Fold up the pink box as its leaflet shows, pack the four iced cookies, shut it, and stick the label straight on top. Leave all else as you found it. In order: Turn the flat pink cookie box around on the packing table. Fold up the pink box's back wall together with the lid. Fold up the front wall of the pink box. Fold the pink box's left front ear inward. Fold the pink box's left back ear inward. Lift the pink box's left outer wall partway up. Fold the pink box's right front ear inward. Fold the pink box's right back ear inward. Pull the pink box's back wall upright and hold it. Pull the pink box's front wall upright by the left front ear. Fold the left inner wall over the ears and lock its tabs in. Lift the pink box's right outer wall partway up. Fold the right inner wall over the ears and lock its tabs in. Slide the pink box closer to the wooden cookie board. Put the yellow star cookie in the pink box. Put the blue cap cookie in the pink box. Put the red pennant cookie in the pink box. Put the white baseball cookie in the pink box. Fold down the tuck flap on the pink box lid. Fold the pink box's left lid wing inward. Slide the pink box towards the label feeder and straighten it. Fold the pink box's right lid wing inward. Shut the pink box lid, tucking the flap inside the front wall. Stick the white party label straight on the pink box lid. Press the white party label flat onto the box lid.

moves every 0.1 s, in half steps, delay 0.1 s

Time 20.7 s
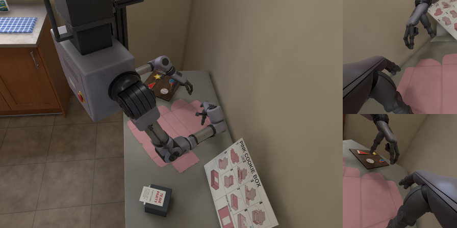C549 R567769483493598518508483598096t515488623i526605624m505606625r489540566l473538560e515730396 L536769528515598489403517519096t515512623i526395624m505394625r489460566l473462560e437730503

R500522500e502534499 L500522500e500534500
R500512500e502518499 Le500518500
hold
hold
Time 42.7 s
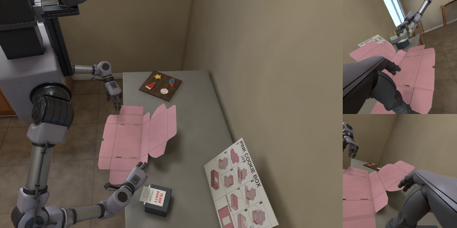C549 R478776389506585552555454570083t515498624i525596626m505596625r489540566l473538559e399714317 L432782506500596473437521575096t515512623i526395624m505394625r489460566l473462560e345727521

B494510487
hold
hold
hold
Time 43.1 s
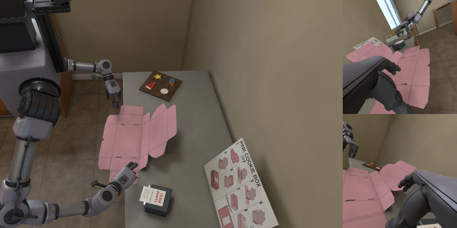C549 R469776389509585551559454567083t515498624i525596626m505596625r489540566l473538559e386714321 L430782508498596473441521578096t515512623i526395624m505394625r489460566l473462560e344727529

hold
hold
hold
R497512520489490497500t500505500i500498500m500496500 L490506494496496497500t500495501i500503501m500503500
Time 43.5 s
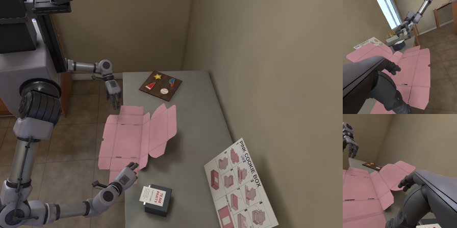C549 R470776389509585551558454567083t515498624i525596626m505596625r489540566l473538559e387714321 L431782508498596473441521578096t515512623i526395624m505394625r489460566l473462560e344727528

R493524538478480494500t500508500i499494500m500493500 L480510488491490496500t500491501i499507501m500507500
R491530546474476494500t500511500i499491500m500490500 L474514487491488496500t500489501i499509501m500510500
R490530544474476494500t500511500i499490500m500490500 L474514487490488494500t500489501i499510500m500511500
R492530543474476494500t500511500i499490500m500489500 L475514484490488494500i499509500m500511500
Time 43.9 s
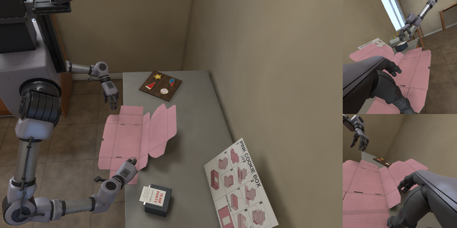C549 R468782397506593536544465582062t515509624i524587626m505585625r489540566l473538559e390720327 L426785505504594467436528572081t515500626i525405626m505404625r489460566l473462560e338725526

R491530546474476494500t500505500i499490500m500490500 L474514485490488494500i499510500m500510500
R493530545474476494500t500503500i500496500m500495500 L474512487490488494500t500498498i499510500m500510500
R492530543471476493500t500503500i500496500m500496500 L476512486491488496500t500495499i499510500m500511500
R492530543471476493500i500497500 L476514486491488496500t500492500i499510500m500511500
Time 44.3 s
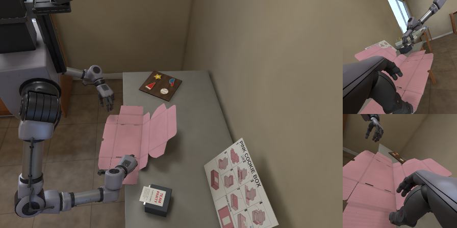C549 R466788405506598521529479593048t515515624i523579626m505577625r489540566l473538559e392726334 L422787502510592461432535564065t515495625i524416626m505416625r489460566l473462560e332724523

R493532542474478494500 L476514486490488494500t500490500i500504500m500505500
R502538533479482495500t500513498i499492498m500493498r500500498l500500499 L474514485490488494500t500495500m500501500
R512544526485486497500t500502500i500499500m500501500r500500501l500500501 L474514485490490494500t500490499i500506499m500506499r500500498l500500499
R524550514493492499500i500501500m500502500r500500501l500500501 L477514483490490494500t500501500i500502500m500502500r500500499
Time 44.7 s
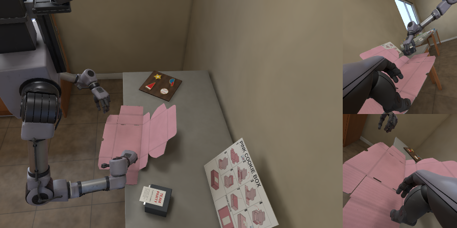C549 R467797413509600503514496599033t515524623i523572625m505572624r489540565l473538559e395735350 L416790498518587455428543554046t515485624i523423626m505424625r489460566l473462560e326723516

R533552507497496499500r500500501 L478512485491490496500t500498500i500501500
R535540502 L486508492495492498500t500499500i500499500r500500501
R534522500
R535510502
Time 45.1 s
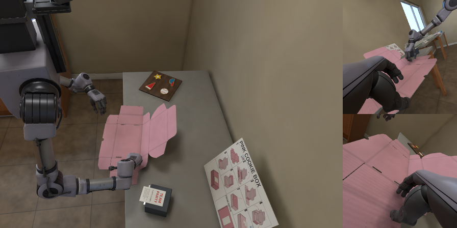C549 R473806414509600502512497599041t515519624i523575625m505575625r489540566l473538560e400738355 L413792496522585452426547548043t515483624i523425625m505425625r489460566l473462559e323723512

R533504502
R531500503
R529500503
R530500502
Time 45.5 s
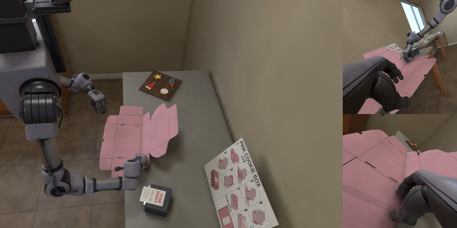C549 R480806414509600502512497599041t515519624i523575625m505575625r489540566l473538560e406739357 L413792496522585452426547548042t515482624i523425625m505425625r489460566l473462559e323723512

R529500503
R517500502m500500501
hold
hold
